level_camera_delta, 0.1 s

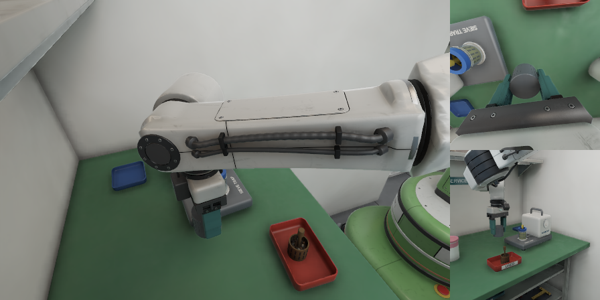R -52 373 297, 0 100 0, 37 0 -93, 51. Base. Camera 466, -3 60 80, 100 5 0

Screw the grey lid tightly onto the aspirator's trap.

R502474521500482500489 B500500500
